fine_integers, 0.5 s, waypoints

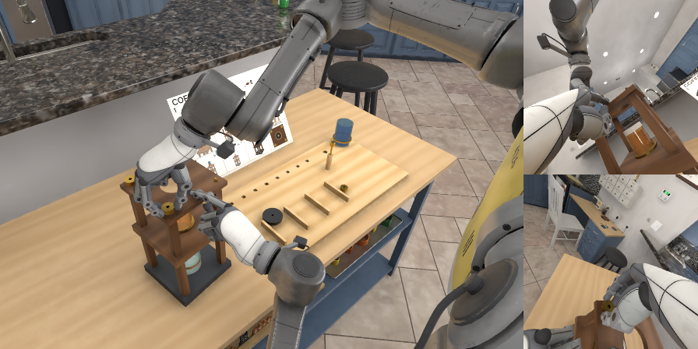R 607 142 322, 0 -1 -100, 60 80 -1, 18, tips 16 34 134, 25 67 135, 7 68 134, -11 44 71. L 569 91 251, 87 6 -49, -49 -4 -87, 0, tips 27 -85 102, 31 -119 131, 5 -44 70, -11 -40 63. Base. Camera 186 463 836, 42 -64 -65, -83 -56 2
60694,14215,32212,9854,29797,-111,1790,1576,3357,13410,2545,6735,13525,653,6800,13434,-1075,4360,7110,56883,9068,25093,-16239,15082,-8928,0,2720,-8508,10163,3105,-11871,13116,541,-4354,6999,-1075,-4026,6334,0,0,0

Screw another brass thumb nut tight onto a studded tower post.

60792,14203,32165,9935,29823,-65,0,1922,6699,12046,2276,4944,12897,591,5264,12839,-1074,4364,6577,56892,9189,24682,-16293,15213,-8730,0,2755,-8621,10178,2959,-9980,13509,553,-4336,6882,-1079,-4032,6371,-22,-52,2
